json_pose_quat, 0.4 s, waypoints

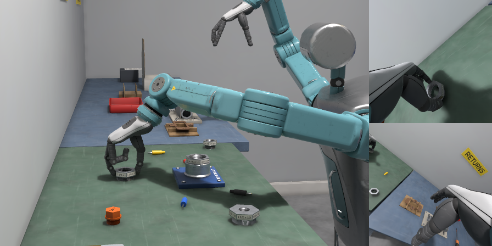R 452 -360 307, 0 0 -100, 100 0 0, 96, tips 15 -12 123, 21 106 124, 4 106 125. L 736 197 24, 0 0 -100, -96 -29 0, 28, tips 15 -16 124, 15 -73 125, 7 -43 68. Base. Camera 532 1425 397, 4 -98 -20, -100 -5 0
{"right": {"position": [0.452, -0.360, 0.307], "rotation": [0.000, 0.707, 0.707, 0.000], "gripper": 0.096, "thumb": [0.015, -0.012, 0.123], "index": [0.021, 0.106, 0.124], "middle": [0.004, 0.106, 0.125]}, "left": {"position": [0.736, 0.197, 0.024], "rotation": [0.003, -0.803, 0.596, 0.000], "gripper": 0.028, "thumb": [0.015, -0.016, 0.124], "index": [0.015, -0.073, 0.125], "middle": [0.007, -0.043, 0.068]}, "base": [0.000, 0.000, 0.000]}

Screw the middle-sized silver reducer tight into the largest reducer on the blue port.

{"left": {"position": [0.717, 0.196, 0.060], "rotation": [0.002, -0.838, 0.545, 0.001], "gripper": 0.013, "thumb": [0.016, -0.022, 0.124], "index": [0.016, -0.067, 0.124], "middle": [0.007, -0.044, 0.064]}}
